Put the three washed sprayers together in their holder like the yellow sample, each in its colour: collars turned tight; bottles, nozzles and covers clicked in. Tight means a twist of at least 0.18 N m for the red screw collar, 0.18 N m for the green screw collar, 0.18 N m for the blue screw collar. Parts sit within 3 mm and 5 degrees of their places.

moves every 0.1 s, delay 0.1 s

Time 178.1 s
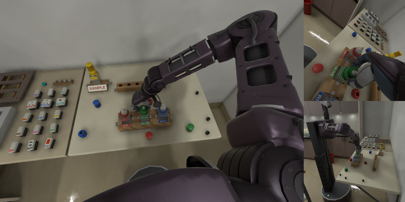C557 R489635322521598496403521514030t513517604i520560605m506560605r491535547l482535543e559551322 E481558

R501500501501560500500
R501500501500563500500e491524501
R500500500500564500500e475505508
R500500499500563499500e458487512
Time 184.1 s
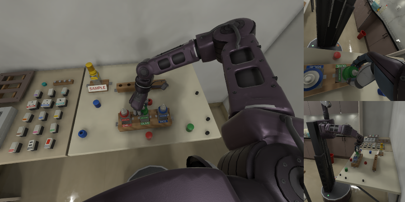C557 R489636322513598515437520425029t512519604i521560605m505561605r492534551l483533546e552555324 E481558

R499500500501520500500
R499499500501520500500
R499500500500520500500r500501498l500501499
R499500500500519500500e508498498
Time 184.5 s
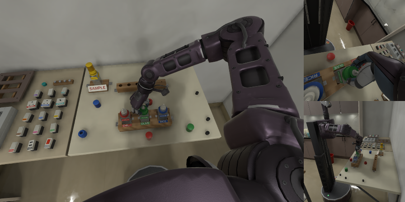C557 R489636322517598512420520443029t512519604i521560605m505561605r492534549l482533545e554553324 E481558

R500500500500520500500
R500500500500520499500e510505498
R499500500500520499500r500501499l500501499
R499500500501520500500
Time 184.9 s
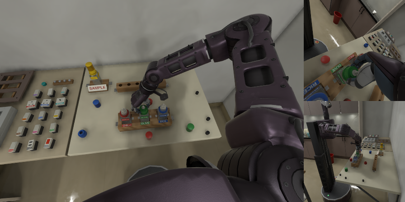C557 R489636322519598506408520467029t511519604i521560605m505561605r492535548l482534544e557553323 E481558

R499500500501520500500e508502498
R500500500500521500500t507528490m499484494r499501500e510508497
R500500501500521499500
R500500501500521499500
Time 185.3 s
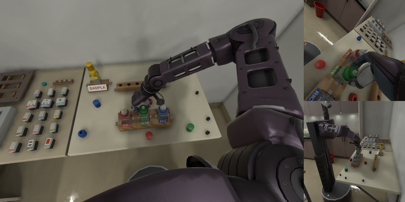C557 R489635322520598501402520493029t509519604i521559605m505561605r492536547l482535543e560554322 E481558

R500500501500520499500
R500500501500521500500t510528490
R500500500500520500500
R500500501501516500500t514527490i496484495
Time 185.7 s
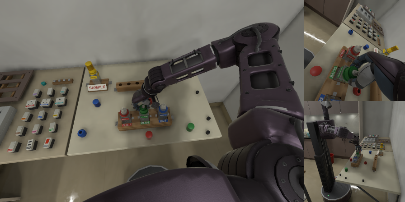C557 R489634322520598495404520520028t507519604i521559605m505561605r491536547l482535543e562556321 E481558

R499500499500495500500
Rt516528490
hold
hold
